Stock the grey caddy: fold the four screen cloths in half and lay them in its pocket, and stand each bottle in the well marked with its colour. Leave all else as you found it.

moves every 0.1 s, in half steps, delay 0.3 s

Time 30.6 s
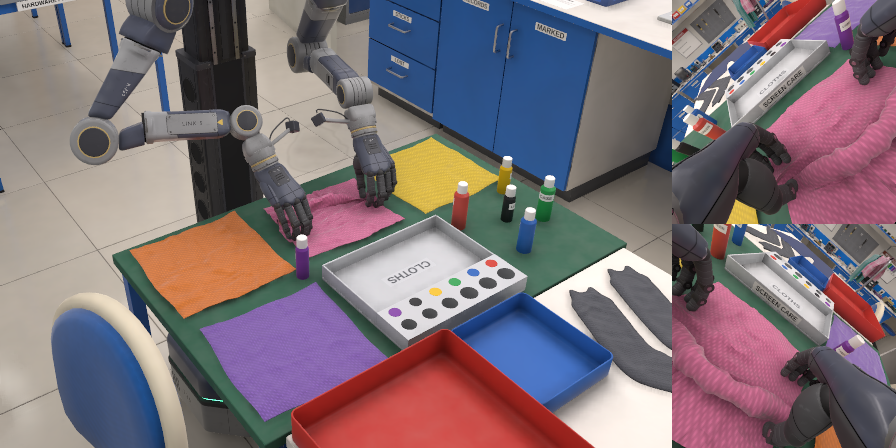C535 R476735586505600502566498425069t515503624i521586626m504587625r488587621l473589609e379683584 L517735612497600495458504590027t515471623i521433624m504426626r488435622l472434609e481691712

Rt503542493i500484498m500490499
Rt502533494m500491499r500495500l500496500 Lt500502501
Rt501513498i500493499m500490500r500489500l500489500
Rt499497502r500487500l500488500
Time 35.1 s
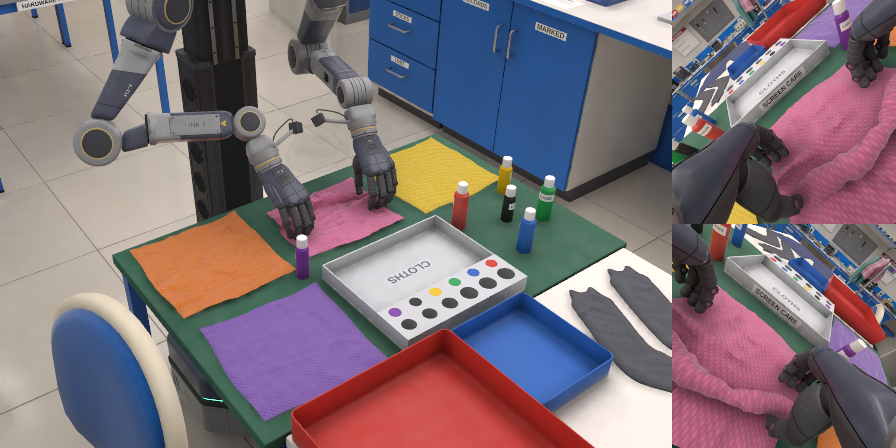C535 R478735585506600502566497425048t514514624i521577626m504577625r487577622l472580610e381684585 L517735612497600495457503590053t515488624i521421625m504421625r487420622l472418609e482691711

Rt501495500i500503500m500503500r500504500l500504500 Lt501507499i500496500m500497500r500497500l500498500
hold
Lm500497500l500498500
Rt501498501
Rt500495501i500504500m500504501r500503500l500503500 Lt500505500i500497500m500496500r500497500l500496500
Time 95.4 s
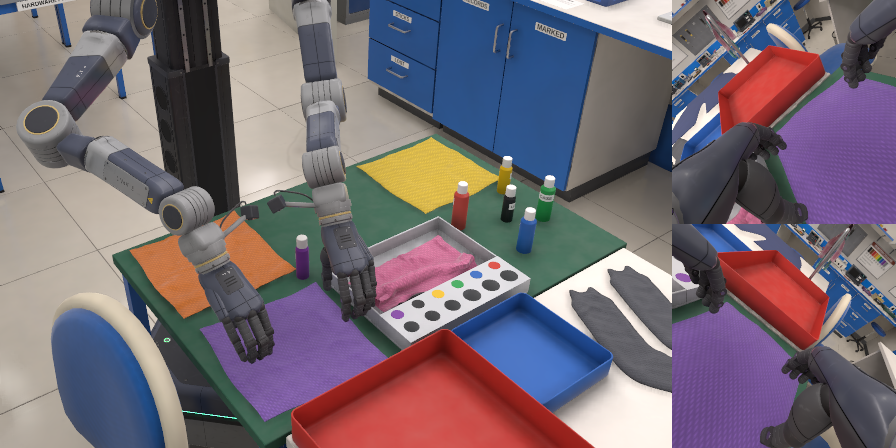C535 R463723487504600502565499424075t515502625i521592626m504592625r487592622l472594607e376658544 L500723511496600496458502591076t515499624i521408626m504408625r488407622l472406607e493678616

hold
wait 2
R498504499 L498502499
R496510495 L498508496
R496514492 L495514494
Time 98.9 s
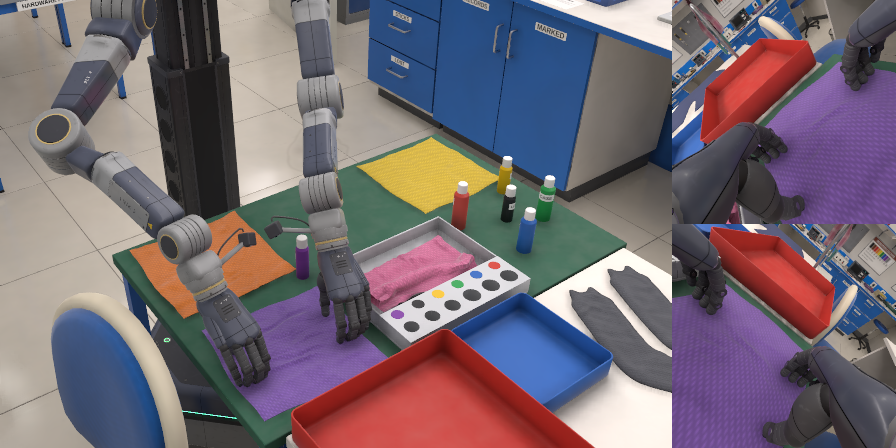C535 R461735484505600502565499424065t515507625i521587626m504587625r487588622l472589609e379662545 L499735508495600496459502591063t515491625i521412626m504413625r488413622l473412609e491674612

Rt500500499i500499500m501498500r500498500l500499500 Lt499503500i500502500m500501500r500501500l500502501
Rt500504500m500498500r500495500l500495500 Lt500495500r500505500l500505501
Rt501510500i500495500m500496500r500495500 Lt500489499i500504500m500503500
Rt501516500i500493500m500494500r500495500l500496500 Lt500485499i500505500m500504500
Lt500487499r500502500l500502500
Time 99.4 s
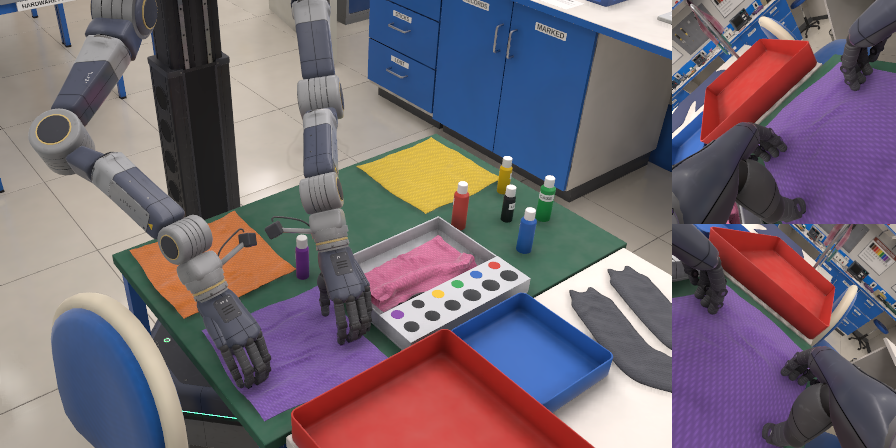C535 R461735484505600502565498424067t515506624i521587626m504589625r487588622l472589609e379662545 L499735508496600496459502591065t515492625i521413626m504412625r488412622l472410609e491674612

Rt501514499i500495500m500495500r500496500l500496500 Lt500492500i500503500m500504500r500503500
Rt500509499i500496500m500496500r500495500l500495500 Lt500498500i500501500m500502500r500502500
Rt500506499m500496499r500494500l500494500 Lt500504500i500499500m500501500r500499500l500499500
Rm500496500r500494500l500495500 Lt500507500i500497500m500499500r500497500l500497499
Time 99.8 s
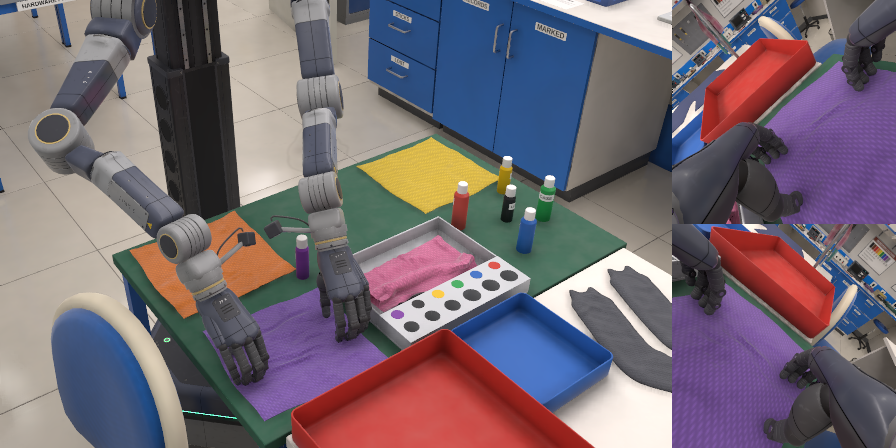C535 R461735484505600502565499424053t515514625i521581626m504583625r487582622l472584609e379662545 L498735508496600496459502591052t515483624i521418626m504415625r488417622l472416610e491674612

Rt500503500l500496500 Lt500507500
Rt500502500m500498500r500497500 Lt500507500
Rl500498500 Lt500508500l500499500
Lt500508500
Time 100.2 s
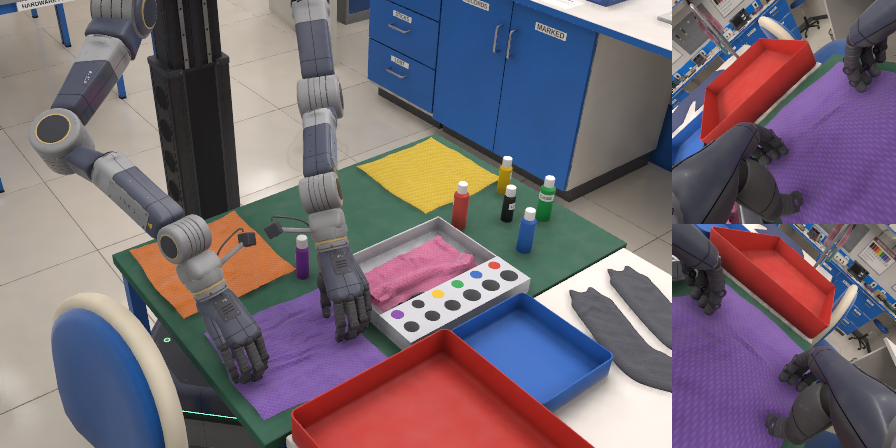C535 R461735484505600502565499424047t515516624i521577626m504579625r487575622l472576609e379662545 L499735508496600496459502591055t515486624i521416626m504416625r488416622l472414609e491674612

Rt500502500 Lt500506500i500502500m500502500r500501500l500502500
Rt500501500i500501499m500501500r500502500l500502500 Lt500501500i501500500m500501500r500503500l500505500
Rt500498500i500503499m500503500r500506500l500507500 Lt500494500i500502500m500501500r500505500l500505500
Rt500496500i500505500m500504500r500509500l501508500 Lt500488500i500504500m500502500
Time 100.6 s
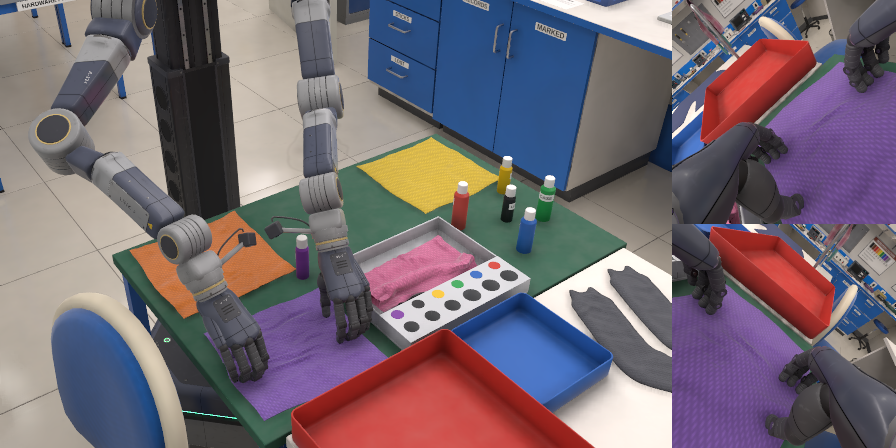C535 R461735484505600502565499424046t515516624i521577626m504578625r487573622l472575609e379662545 L499735508496600496459502591058t515489624i521416626m504416625r488416622l472414609e491674612

Rt500495500 Lt500487500i500505500m500503500
Rt500495500l500504500 Lt500489499r500502500l500502500
Rt500494500 Lt500492499m500503500r500503500l500503500
Lt500495500m500503500r500504500l500504500
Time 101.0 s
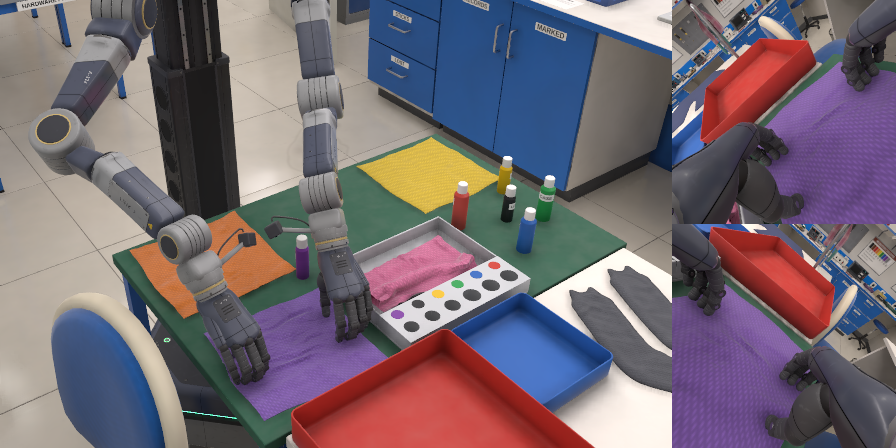C535 R461735484505600502565498424051t515515624i521582625m504581625r487581622l473582609e379662545 L498735508496600496459502591052t515485625i521420626m504418625r488421622l472418609e491674612

Rt500493501 Lm500503500r500504500l500504500
Rt500498501r500498500l500497500 Lt500498500
Rt500498501i500498500m500499501r500499500l500498500 Lt500499500m500501500r500500499l500500501
R498504503t500497500 Lt500503500i500499500m500499500r500496500l500496500
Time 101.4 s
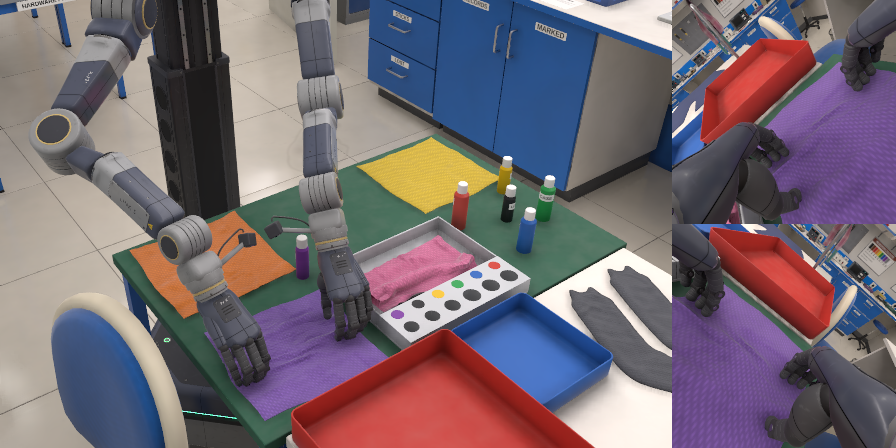C535 R461735484505600502565498424053t515514624i521582625m504582625r487582622l472585609e379662545 L499735508496600496459502591046t515481624i521421626m504420625r488424622l472423609e491674612

Rm500499500 Lt500505500r500494500l500494500
Lt500506500r500495500
Lt500507500i500499500m500499500
Lt500507500
Rt499496500 Lt500507500
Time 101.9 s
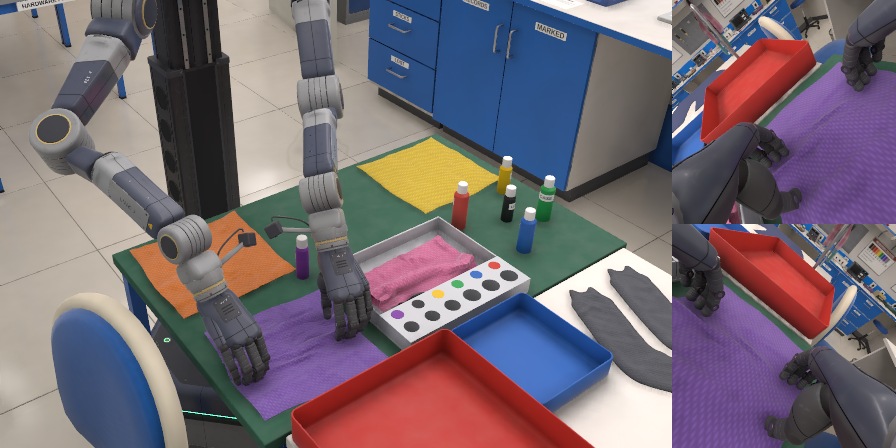C535 R461735484505600502565498424051t515514624i521580625m504581625r487581622l472583609e379662545 L499735508496600496459502591046t515482624i521421626m504421625r488421622l472419609e491674612

Rt499498500r500497500l500497500 Lt500505500i500502499m500501500r500502500l500502500
Rt500505500i500497500m500499500r500494500l500494500 Li500502500
Rt500511499i500494500m500497500 Lt500504501
Rt501515498i500492499m500496499 Lm500501500
Rm500495499r500497500l500498500
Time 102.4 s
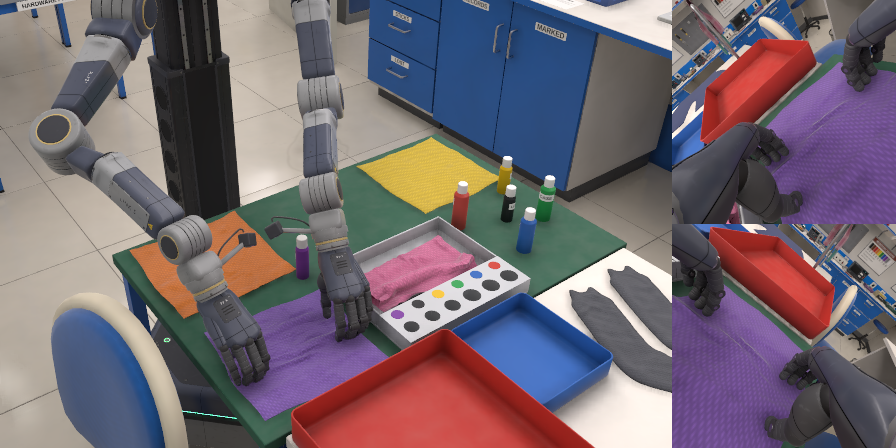C535 R461735484505600502565498424051t515514624i521580625m504581625r487580622l472581609e379662545 L499735508496600496459502591049t515485624i521421625m504421625r488420621l472419609e491674612

Rt500511498i500495499m500495499r500496500l500496500 Lt500500501i500502500m500502500r500502500l501502500
Rt500505500m500496500r500495500l500496500 Lt500495500i500503500m500501500r500506500l501506500
Rt500501501i500499501l500496500 L501506506t501489498i500506499m500502499
Rt500498501m500497501r500497500l500497500 Lt501484497i500508498m500504499r500505500l500505500
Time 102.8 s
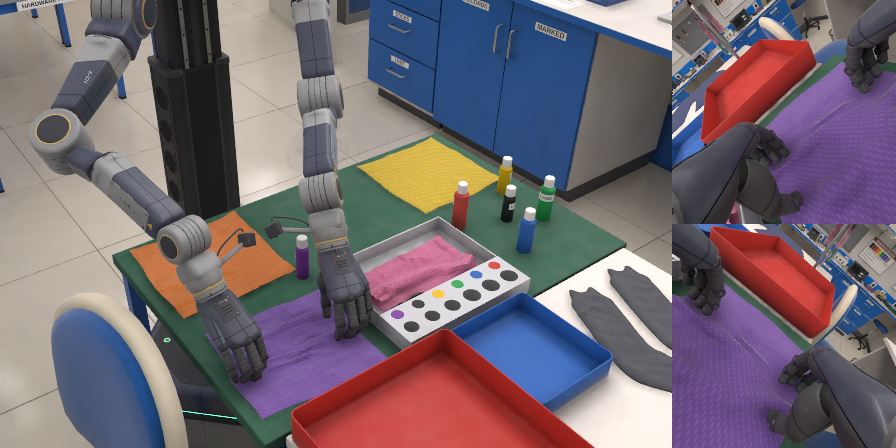C535 R461735484505600502565498424035t516524623i521572625m504577624r487574622l472576609e379662545 L499735508496600496459502591048t515485625i521422626m504422625r488421621l472419609e491674612

Li500507499r500503500
Rt499496501i500501500m500499501r500500499l501500500 L502504501t501487498i500505500m500504500r500503500l500503500
Rt499494501i500503500m500501500r500504500l500504500 Lt501492499m500503500r500503500l500503500
Rt499493501i500504500r500506500l500506500 Lt500499500m500503501r500504500l500504500
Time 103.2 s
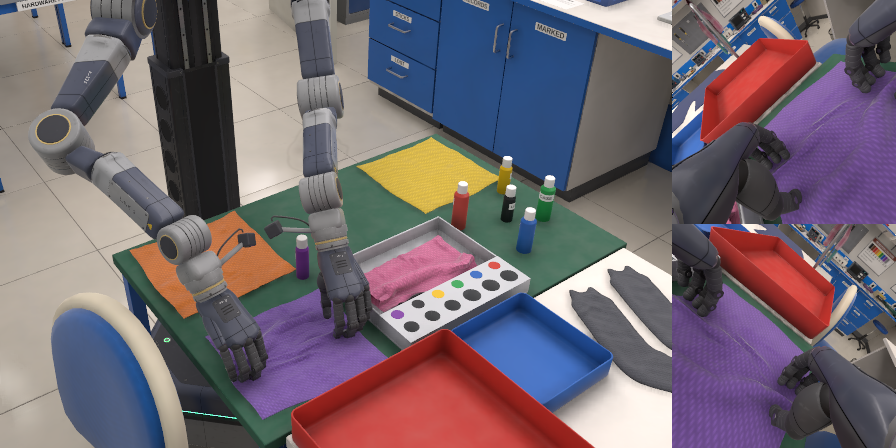C535 R461735484505600502565498424029t516528623i521570625m504574625r487569622l472571609e379662545 L498735508495600497459501591036t515478624i521429624m504425624r488428622l473426609e491674612

Rt499492501 Lt499502501r500504500l500504500
Rt499491501m500502501 Lt499503501r500504500
Rt499490501 Lt499503501l500503500
Rt499492501i500498500m500499500r500498500l500498500
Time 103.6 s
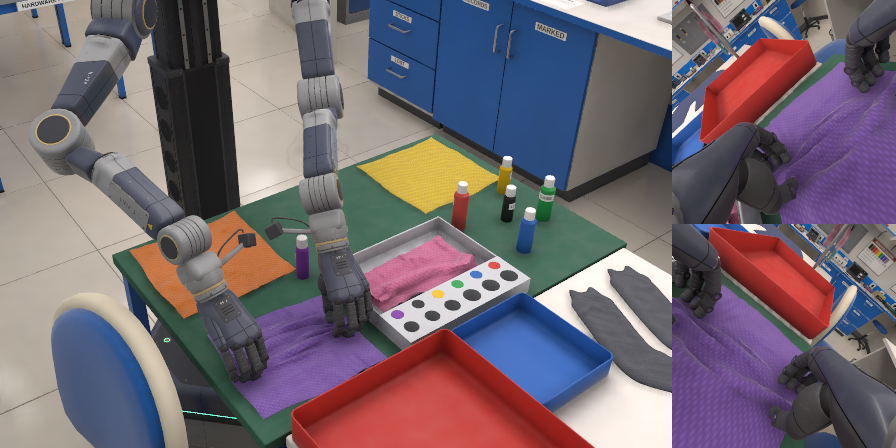C535 R461735484505600502565498424033t515526624i521574625m504573625r487574622l472576609e379662545 L499735507496600496459502591024t516470623i521433625m504428625r488432622l473430609e491674612

Rt499492501m500498500 Lt500504501i500499501r500499500l500499500
Rt500496501i500499500m499500500r500497500l500497500 Lt500506501i500497501m500500501r500495500l500495500
Rt500503500i500498500m500499500r500495500l500495500 Lt500507501i500495500m500499500r500493500l500492500
Rt501509498i500496499m500498499 Lt499507501i500496500r500494500
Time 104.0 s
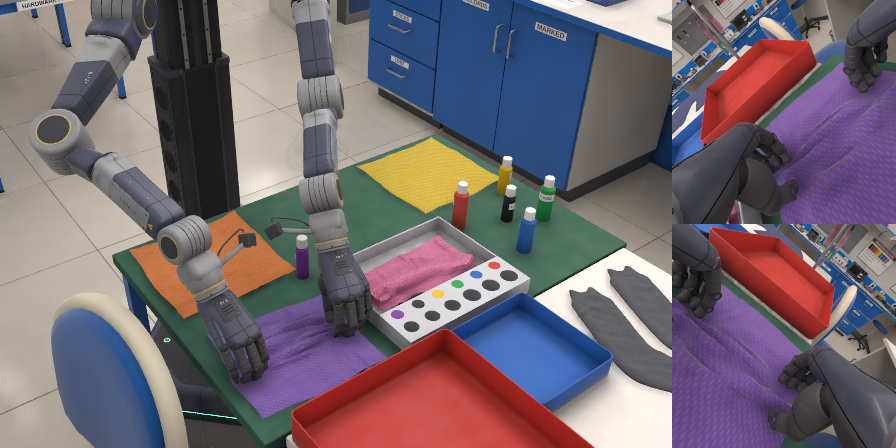C535 R461735484505600502565498424036t515523624i521573625m504574625r487574622l472576609e379662545 L499735507496600496459502591026t515471623i521433625m504429625r488435621l472433609e491674612

Rt500507499 Lt499507501i500498500
Rt500504500i500499500m500498500r500498500l501498500 Lt499508501m500499500
Rt500501500 Lm500499501
Rt500502500i501500500r500498500 Lt500504501r500503500l500503500
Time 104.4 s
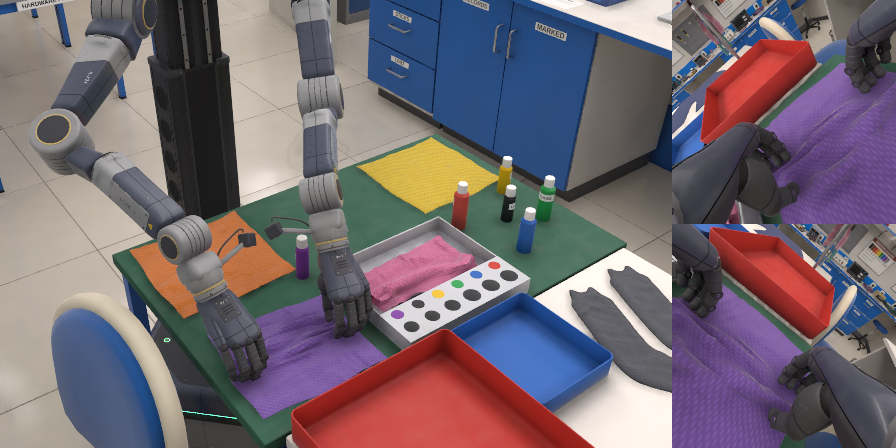C535 R461735484505600502565498424031t515526623i521570625m504572625r487569622l472571609e379662545 L499735508496600496459502591031t515474624i521428625m504428625r488428622l472426609e491674612

Rt500506499i500497500m500497500l500498500 Lt500496500i500503500m500501500r500506500l500506500
Rt500505499m500498500 Lt501490498i500505499m500502499r500505500
Ri500499500r500499500 Lt501487497i500507499m500503499
Rt500501500m500498500r500498500l500498500 Lt501490498i500504499r500502500
Rt500498501 Lt500497500l500502500
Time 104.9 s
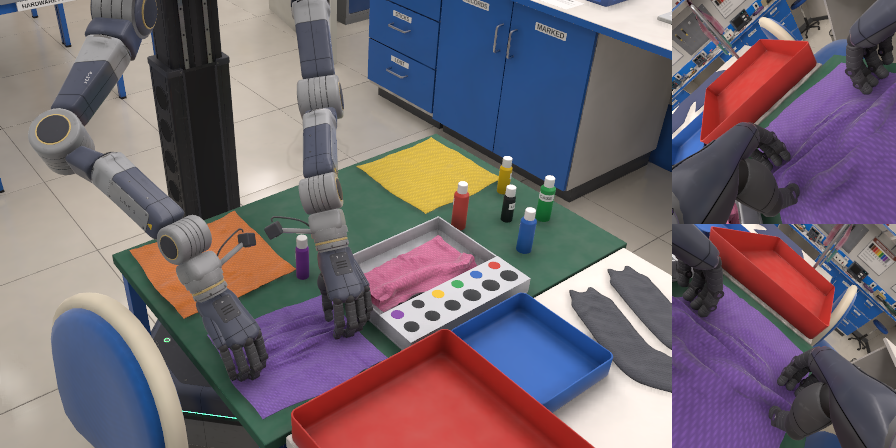C535 R461735484505600502565498424026t515528624i521568625m504571625r487566622l473568609e379662545 L499735508496600496459502591031t515475624i521429625m504428625r488431622l472429609e491674612

Rt500497501i500501500 Lt500503501i499500500r500502500
Lt499504502i500499501m500501501r500502500l500502500
Lt500504501
Rt500497501r500501500l500501500 Lt500504501r500499500l501500500
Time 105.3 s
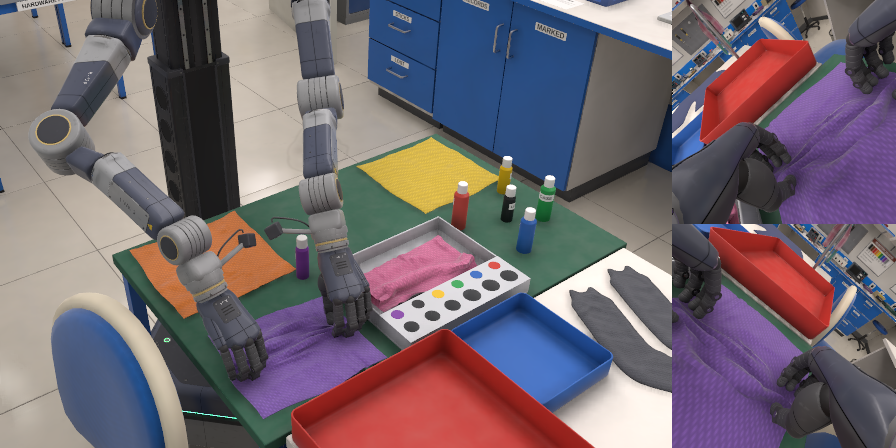C535 R461735484505600501565498424023t516530623i521568625m504570625r488565622l473566609e379662545 L499735507496600496459502591019t516465622i521434624m504430624r488434622l472432609e491674612

Ri500498500m500497500r500502500l500503500 Lt499505501i500501500m500503500r500498500l500498500
Rt500501500i500499500m500499500r500501500l500501500 Lt499505501
Rt500507498i500496499m500498499r500499500l500499500 Lt499505501m500504500
Rt501512497i500494499m500496499 Lt499505501
Lt500502501i500502500m500504500r500502500l500502500
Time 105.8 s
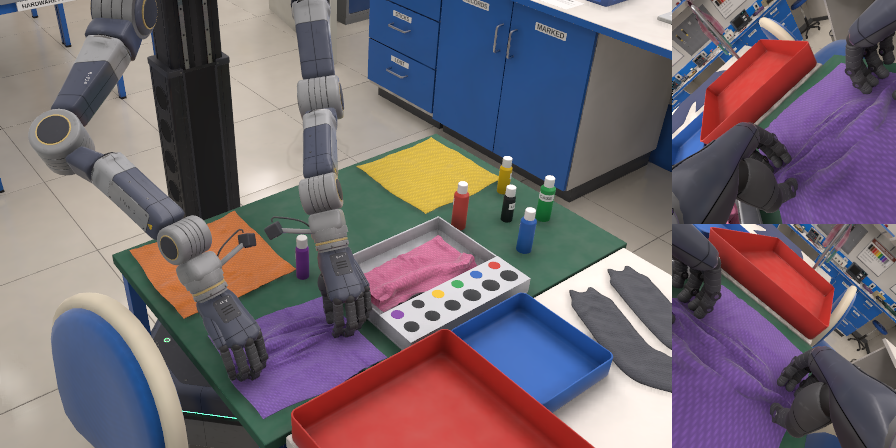C535 R461735483505600501565498424023t516530624i521568625m504570625r487566622l472568609e379662545 L499735507496600495459502591022t515469624i521433625m504431625r488434622l473432609e491674612

Rr500499500l500499500 Lt500498500m500501500r500504500l500505500
Rt500503499i500498499m500496499r500498500l500498500 Lt501492498i500504499m500502499r500504500
Rt500502500m500496500 L500506507t501487496i500507498m500504498r500504500l500504500
Ri500498500m500496500r500498500l500498500 Lt501488496
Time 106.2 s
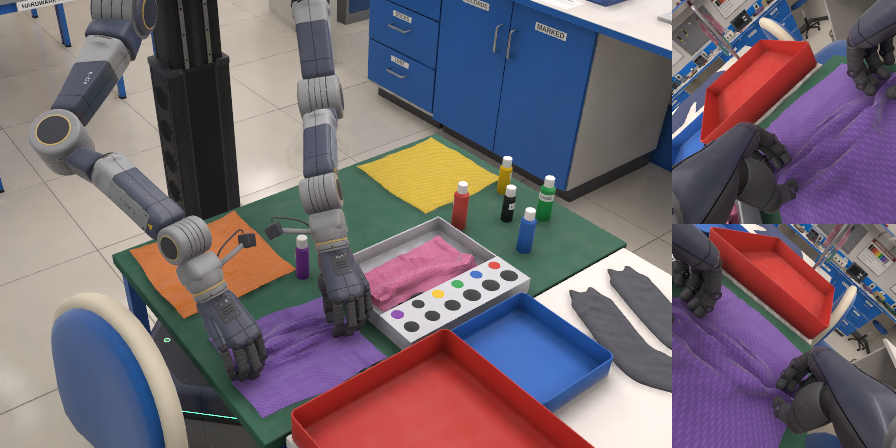C535 R461735484505600501565498424009t517541621i521562624m504568624r488564622l472566609e379663545 L499735507496600495459502591022t515470624i521435625m504433625r488435622l472432609e491674612

Lt500493498
Rt500502499i500498500m500496499r500498500l500498500
Lm500502500
Rt500502500i500498500m500496500r500498500 Li500503499m500503500r500501500l500501500
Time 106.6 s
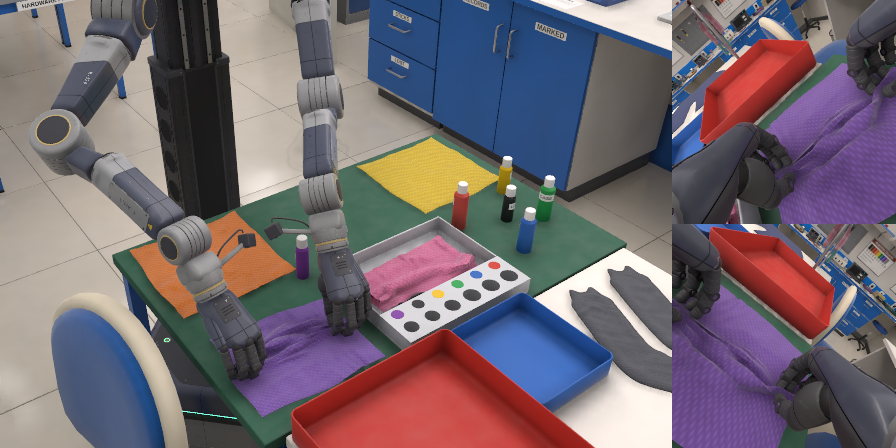C535 R461735484505600501565498424005t517543621i521560624m504566625r488562622l472564609e379663545 L499735507496600496459502591007t516459621i521440624m504435624r488439622l472437609e491674612

R499502504m500497500l500499500 Lt500498499
Li500503499
Rt500503499i500497499m500496499r500499500l500498500 Lt500497500r500501500
Lt500498500
Rr500499500
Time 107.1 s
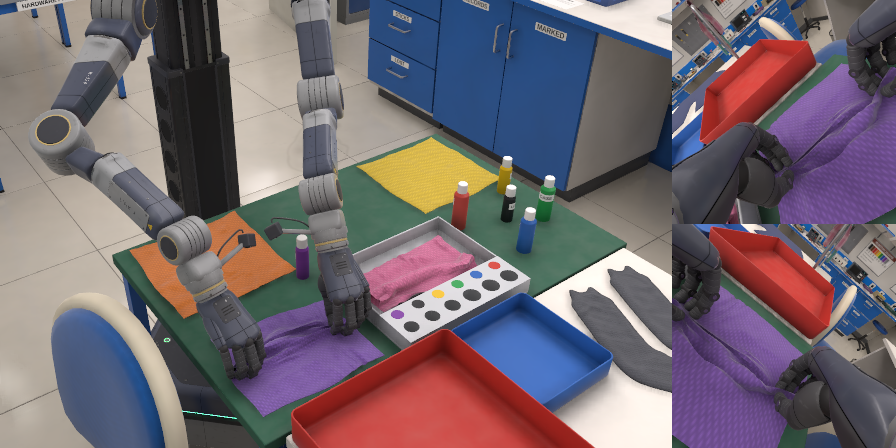C535 R461735484505600501565498424002t517544621i521559624m504563624r488559622l472561609e379663545 L499735507496600495459502591004t516457621i521440624m504436624r488441622l472438609e491674612

Rm500497500r500499500 Lt500497499i499504499m500503500r500501500l501501500
hold
Rt500503499 Ll500501500
R498500503 Li500504499r500501500l500501500
Rl500499500 L501502508
Rt500504499 Ll500501500
R499500504r500499500 Li500504499m500502500
R499496504 L501498506
R499492504i499496499m500497499 L501494506t500497499i500505499
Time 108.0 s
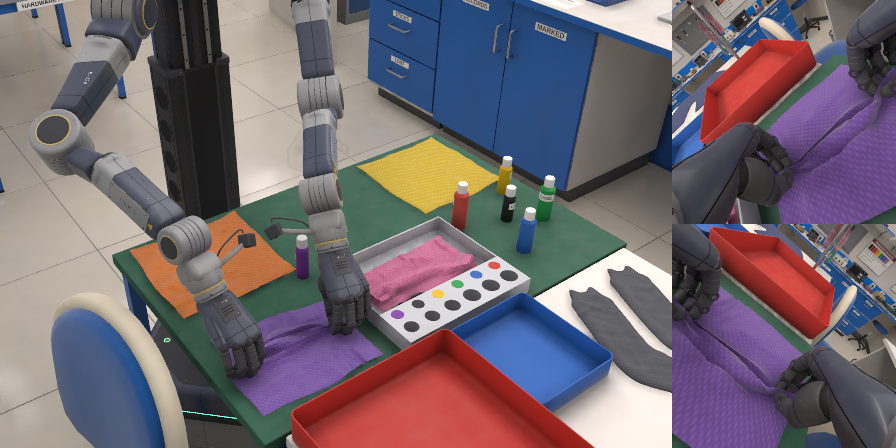C535 R461735484505600502565498424001t517544621i521559624m504562624r488558622l472560609e379663545 L498735508496600496459502591002t516457621i521441624m504438624r488442622l473440609e491674613

R500486503 L501488506m500502499r500501500l500501500
R502482501r500499500l500499500 L502482504t501496499
R500478503t500504499i500495499 L500478503
R500474503 L500476503
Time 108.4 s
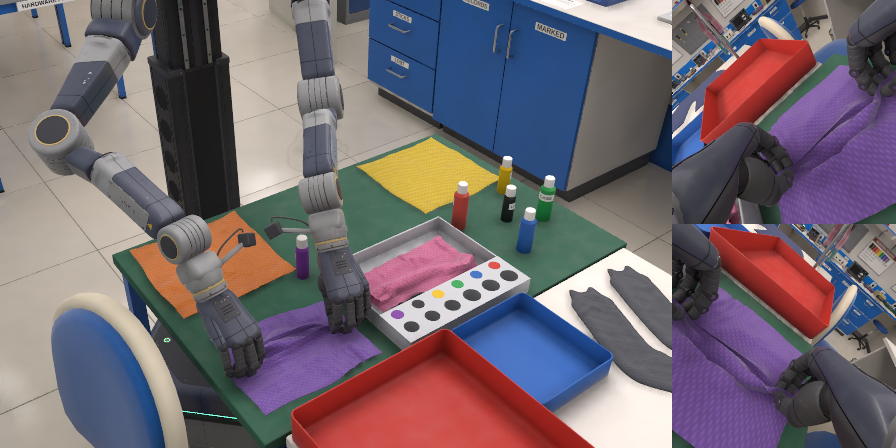C535 R461735484505600502565498424000t517545621i521559624m504560624r488557622l472559609e378662545 L499735508496600496459502591002t516457621i521442624m504439624r488442622l472440609e491675613

R500472503t500505498m500498500 L499472504i500505499m500502500r500501500
R500468503r500499500l500499500 L499468504t500495499l500501500
R500464503i500495498 L500464503501500498500
R500464503e496480492 L500464503t500494498i499506498m500502500r500501500l500501500
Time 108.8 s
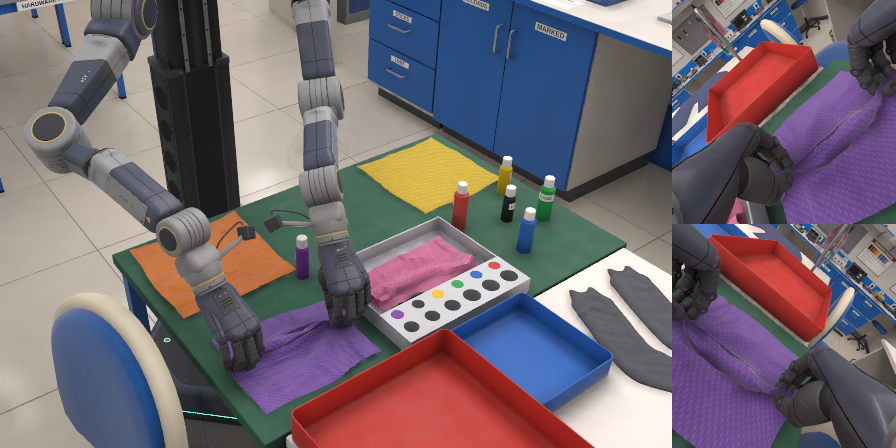C535 R461729484505600502565498424000t516545622i521559625m504560624r488557622l472559609e377660545 L499729508496600496459502591001t516457621i521442624m504440624r488443622l472441609e491675613

R499476504 L500476503t500494498r500502500l500502500
Lm500503499
L500498503t501493498
Li500507498
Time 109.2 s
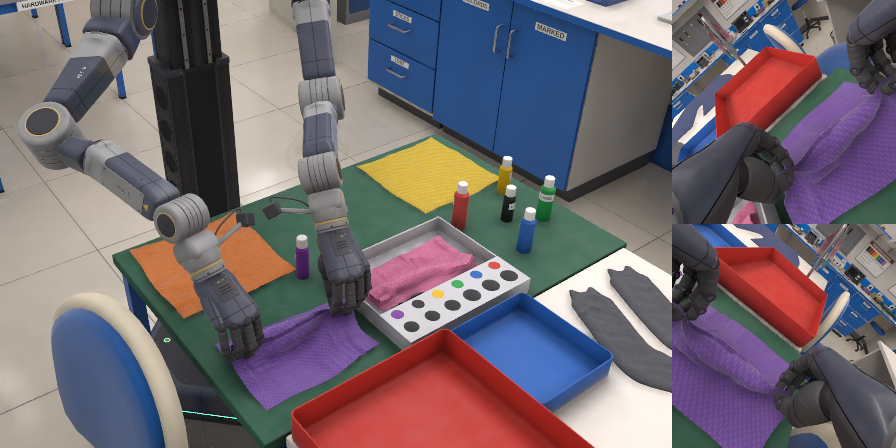C535 R461723484505600502565498424000t517545622i521559624m504559624r488556622l472558609e375657544 L499723508496600497459502591000t516457622i521442625m504441625r488445622l472443609e492674613

hold
Lm500503499r500501500
Lt500492497l500501500
R500490503 L500492503i499508498
R500476503498500499500 L502476504497500500500
R500460503497500498500 L502458504496500499500
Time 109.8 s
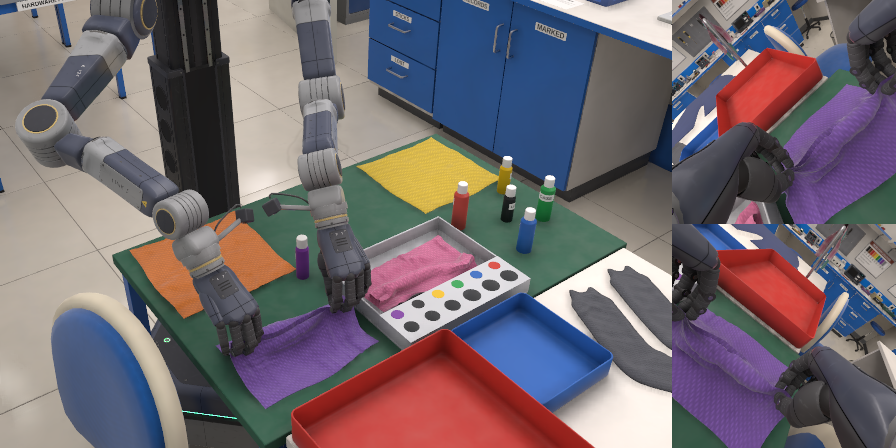C535 R461723484505600502565498424000t517545622i521559624m504559624r488556622l472558609e375657544 L499723508496600497459501591000t516457623i521442625m504442624r488446622l472444609e492674613

R500446503494500498500 L504446505495500497500i500508497m500503499r500501500
R502436504492500497500 L507438507493500495500l500501500
R507438505495500497500e490474493 L511438508493500495500
R514442508495500497500e497474490 L521442512495498497500
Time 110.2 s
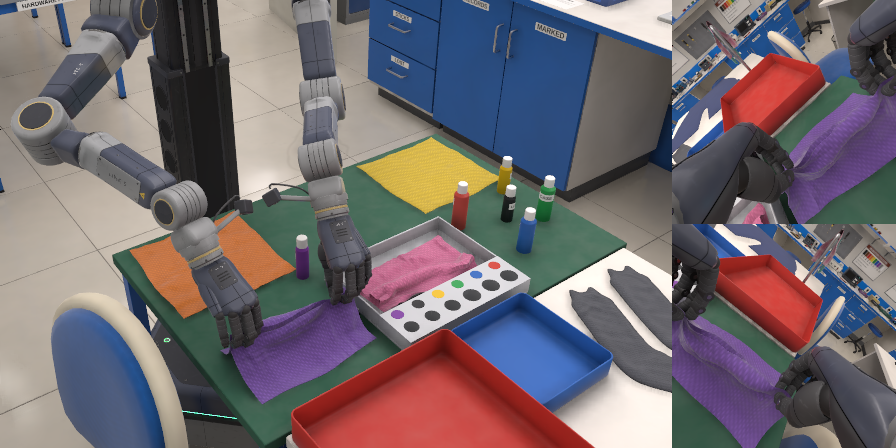C535 R461715484506600499565495424000t517545622i521559624m504559624r488556622l472558609e373655543 L499715508497600494459504591000t516457623i521443626m504442624r488447622l472445609e492675614

R530442514493498495500e505480489 L532444518495498497500
R540448519493498495500 L541450525493498495500
R545464523493498495500 L549464528493498495500
R550478523494498498500 L551478529495498497500
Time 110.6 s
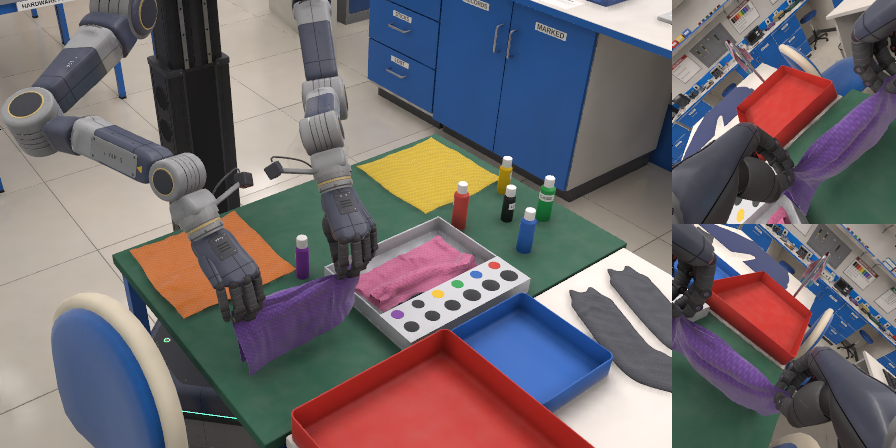C535 R466700485510599494565489425000t517545621i521559624m504559624r488556622l472558609e372650542 L505700510501599489458511590000t516457623i521443625m504443624r488447622l472446609e494676615

R550488523497498498500 L552488527
R553494523497500498500e537498490 L553496526498500499500
R554496524497500498500 L555496527497500498500
R556496525 L558496529497498498500
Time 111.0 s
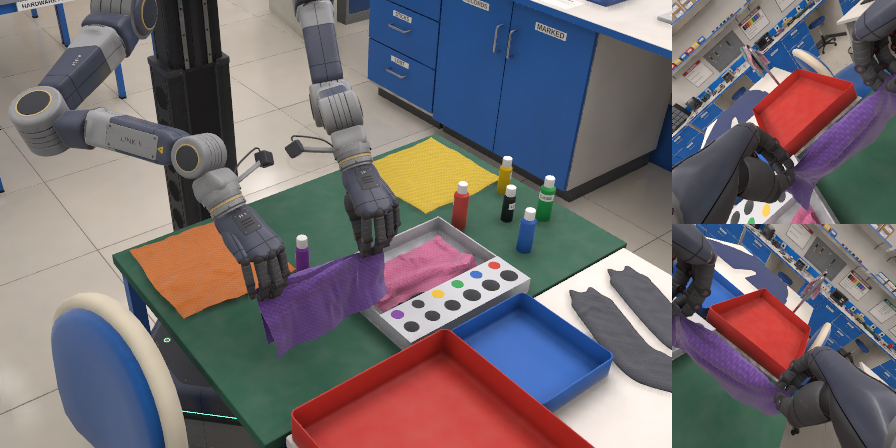C535 R476696489512599491566485426000t517545621i521559624m504559624r488556622l472558609e377650540 L514696515503599486457514589000t516457623i521443625m504443624r488447622l472446609e498679619

R559496527498498499500 L559496530
R562496527497498498500 L562498530498498499500
R563496528e555498492 L563498528497498498500
R563498528497500498500e556494494 L563498528
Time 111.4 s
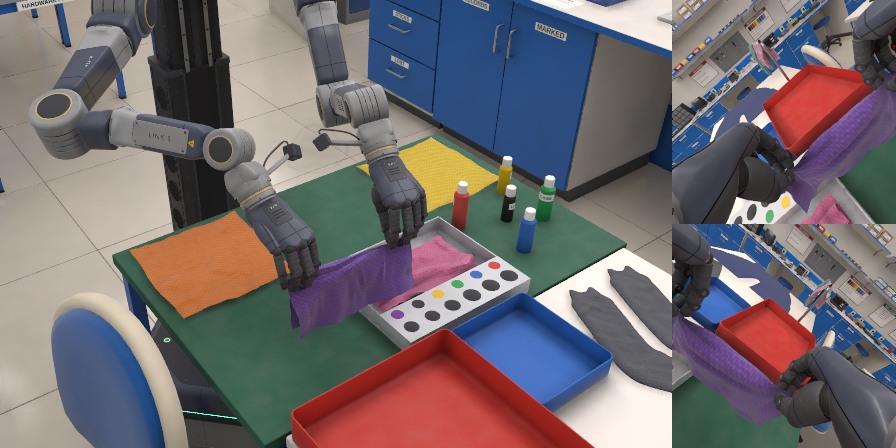C535 R488696494513599490566484427000t517545621i521559624m504559624r488556622l472558609e387650538 L527696521505599484457516589000t516457623i521443625m504443624r488447622l472446609e502681623

R565498527 L562496530497500498500
R563496525497498498500 L562496527
R560498526 L562500527498498499500
R561498524498498499500 L560500526498498499500
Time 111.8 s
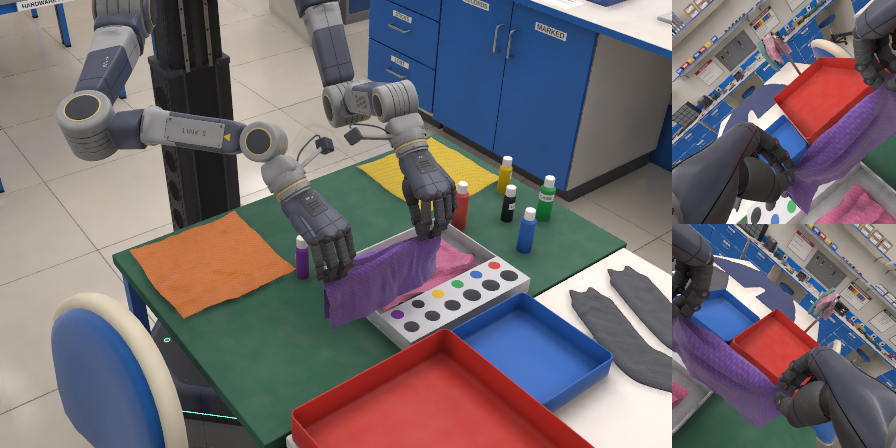C535 R503696500515598488566481428000t517545621i521559624m504559624r488556622l472558609e399649537 L541695526506598482456519588000t516457623i521443625m504443624r488447622l472446609e506683627

R561500521e561492507 L560500523
R560500519e562490510 L561500521498498499500
R560504519498500499500e561494514 L559504520
R556506518e562496517 L556506518
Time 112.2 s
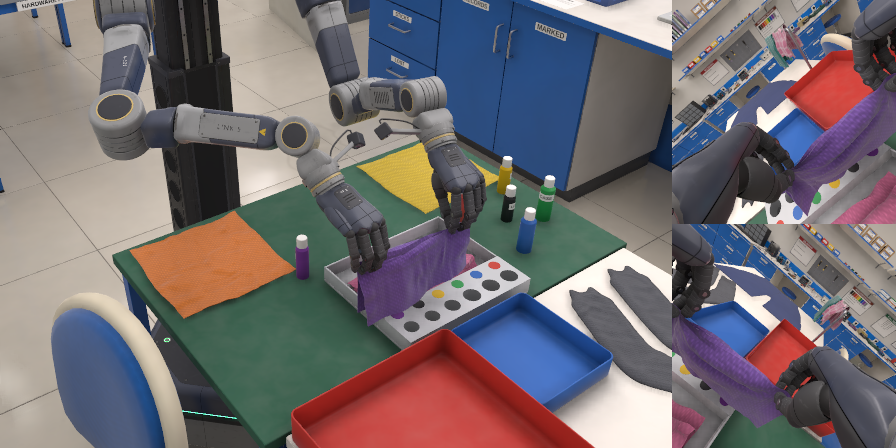C535 R517696504515598487567480429000t517545621i521559624m504559624r488556622l472558609e412649538 L555696531507598481456520587000t516457623i521443625m504443624r488447622l472446609e510683629

R550506516498498499500 L553506516
R541504512 L542504513
R529504508 L527504510
R517500504 L517500507
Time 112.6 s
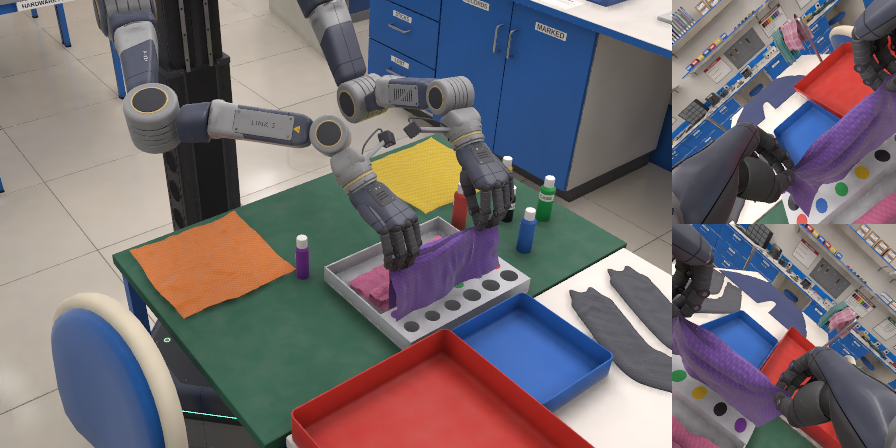C535 R530697508516598487568480429000t517545621i521559624m504559624r488556622l472558609e424648541 L568697535507598481455520587000t516457623i521443625m504443624r488447622l472446609e515681629

R506498502
R499498502 L499498502
hold
hold
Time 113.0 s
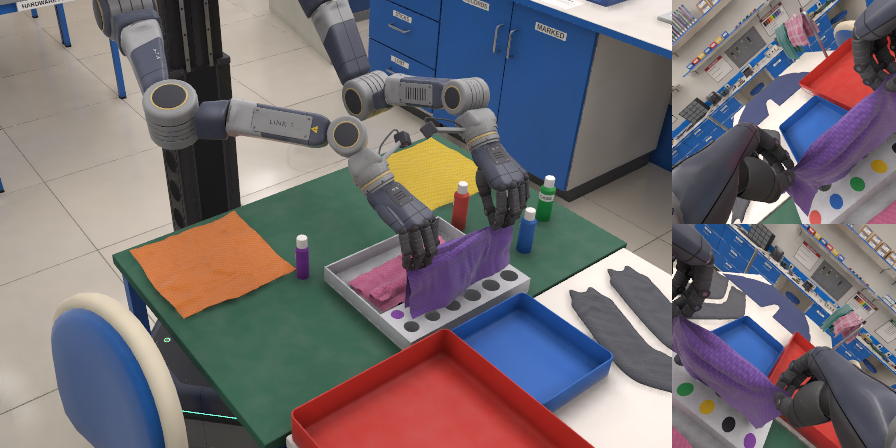C535 R535698509516598487568479430000t517545621i521559624m504559624r488556622l472558609e429648543 L572698536507598481455520587000t516457623i521443625m504443624r488447622l472446609e516680630

hold
hold
R496500499
hold
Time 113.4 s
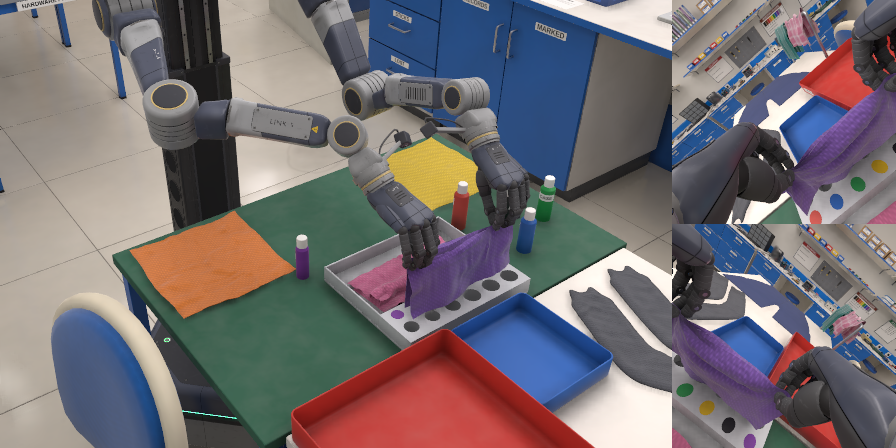C535 R534698509516598487568479430000t517545621i521559624m504559624r488556622l472558609e429648543 L572698536507598481455521587000t516457623i521443625m504443624r488447622l472446609e516680630

hold
hold
R496498502
hold
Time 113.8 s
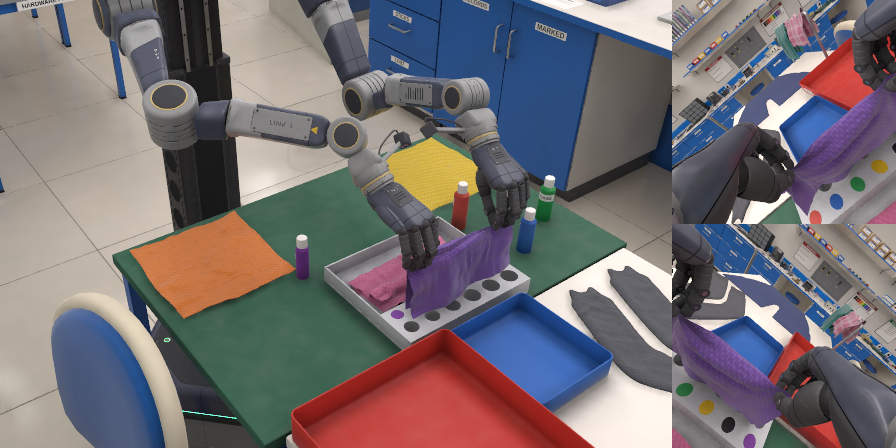C535 R534698509516598487568479430000t517545621i521559624m504559624r488556622l472558609e429648543 L572698536507598481455521587000t516457623i521443625m504443624r488448622l472446609e516680630

R496502502 L498502503
R495510504 L497510505
R493518507 L496518509
R491524513 L492524514
R487526518 L488526516
R484524518 L486524520
R480524520e488510499 L485522521
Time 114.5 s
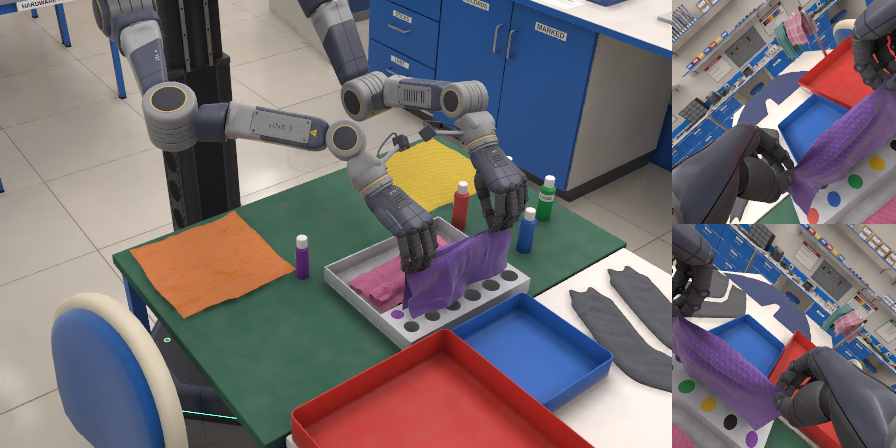C535 R534701510516598487568479430000t517545621i521559624m504559624r488556622l472558609e428650544 L571701537507598481455520587000t516457623i521443625m504443624r488447622l472446609e515682632

R481522523 L483522524
R481520523 L480520525
R478520524 L481520523
R481518523 L483520524
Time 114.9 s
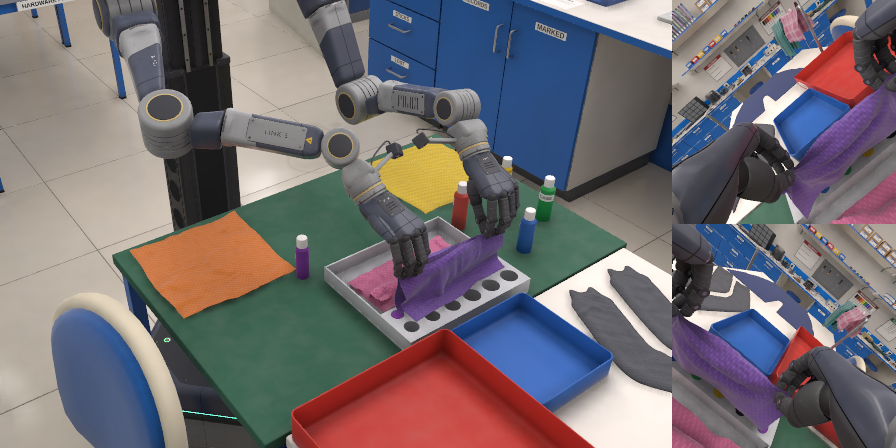C535 R530707514516598487568479430000t517545621i521559624m504559624r488556622l472558609e425653543 L568707541507598481455521587000t516457623i521443625m504443624r488447622l472446609e511686636

R481520523 L483520524
R480520525 L483518524
R480518525 L481518526
R481516523 L483518527
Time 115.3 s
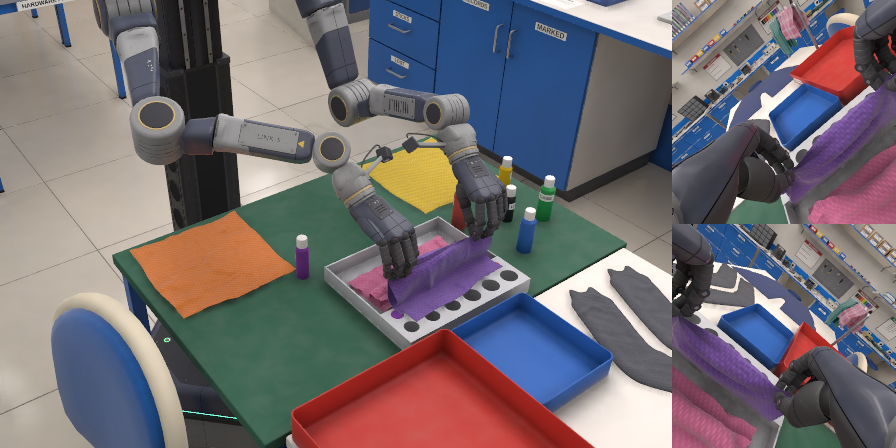C535 R527712519516598487568479430000t517545621i521559624m504559624r488556622l472558609e421657544 L564712546507598481455521587000t516457623i521443625m504443624r488447622l472446609e507690641

R481518526e489510502 L483518527
R481518526 L481516526
R480518525 L481516526
R480516525 L481516526
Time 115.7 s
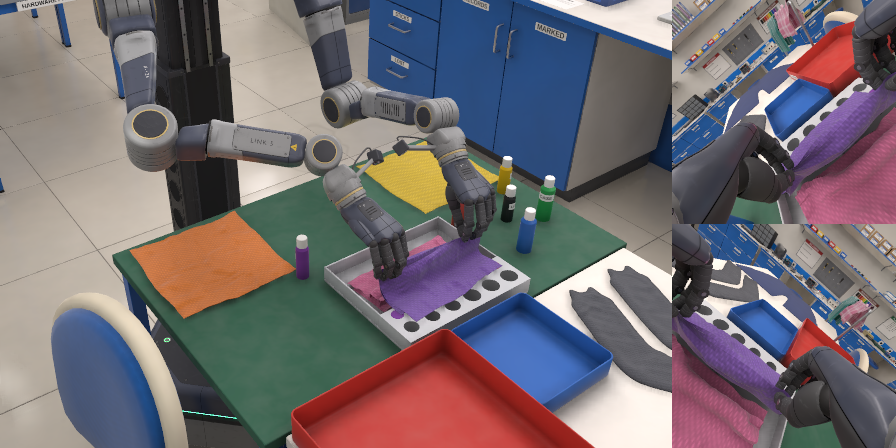C535 R523716524516598487568479430000t517545621i521559624m504559624r488556622l472558609e417661545 L561716552507598480455521587000t516457623i521443625m504443624r488447622l472446609e503694647

R480516525 L481518526
R481518526 L481518526
R481516526 L481516526
R480516525e488510503 L481514526
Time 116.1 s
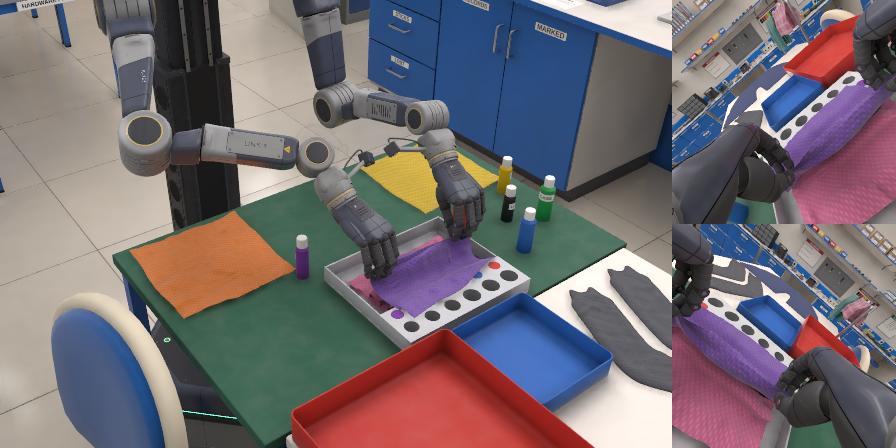C535 R519720529516598487568479430000t517545621i521559624m504559624r488556622l472558609e414665546 L557720557507598481455521587000t516457623i521443625m504443624r488447622l472446609e498696652

R480516525 L480516525
R481514526 L481514523
R484512523 L484512523
R486510520 L486510520
